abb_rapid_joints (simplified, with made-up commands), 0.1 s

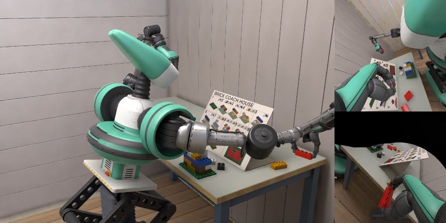R joints 94 45 -43 41 93 -114 -96, 585 -415 903, 2 1 -100, -10 100 0, 58, tips 15 11 124, 23 83 125, 6 83 125, -10 43 56, -22 42 51. L joints 105 46 -25 115 121 -109 9, 329 145 1155, 0 1 -100, -27 96 1, 10, tips 15 -34 125, 23 -59 126, 6 -60 126, -10 -40 66, -22 -39 59. Torso joints 138. Base. Camera -503 -1038 1426, 55 78 -30, 82 -58 -1
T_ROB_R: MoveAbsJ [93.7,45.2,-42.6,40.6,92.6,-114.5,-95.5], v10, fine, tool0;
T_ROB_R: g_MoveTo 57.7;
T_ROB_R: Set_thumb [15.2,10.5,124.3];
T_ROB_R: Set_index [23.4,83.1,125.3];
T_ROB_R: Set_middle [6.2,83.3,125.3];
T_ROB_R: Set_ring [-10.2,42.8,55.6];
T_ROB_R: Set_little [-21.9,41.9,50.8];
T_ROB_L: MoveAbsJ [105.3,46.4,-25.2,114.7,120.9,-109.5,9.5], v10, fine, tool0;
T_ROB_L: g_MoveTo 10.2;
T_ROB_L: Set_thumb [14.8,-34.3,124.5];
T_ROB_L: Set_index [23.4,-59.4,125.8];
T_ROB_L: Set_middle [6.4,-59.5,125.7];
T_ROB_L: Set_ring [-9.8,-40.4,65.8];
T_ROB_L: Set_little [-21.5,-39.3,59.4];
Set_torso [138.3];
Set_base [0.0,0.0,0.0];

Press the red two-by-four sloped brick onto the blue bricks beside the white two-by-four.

T_ROB_R: MoveAbsJ [94.3,44.5,-43.0,39.7,92.1,-114.5,-95.7], v200, fine, tool0;
T_ROB_R: g_MoveTo 42.5;
T_ROB_R: Set_thumb [17.2,41.6,118.4];
T_ROB_R: Set_index [22.2,67.2,123.3];
T_ROB_R: Set_middle [6.0,69.3,122.3];
T_ROB_R: Set_ring [-10.4,43.1,55.3];
T_ROB_R: Set_little [-21.5,41.9,50.9];
T_ROB_L: MoveAbsJ [104.8,46.7,-25.0,114.3,120.7,-109.6,8.8], v100, fine, tool0;
T_ROB_L: g_MoveTo 10.4;
T_ROB_L: Set_thumb [14.9,-34.4,124.8];
T_ROB_L: Set_index [23.4,-59.2,125.7];
T_ROB_L: Set_middle [6.4,-60.0,126.0];
T_ROB_L: Set_ring [-9.8,-40.5,65.9];
T_ROB_L: Set_little [-21.1,-39.2,58.8];
Set_base [-7.8,-5.2,-1.3];
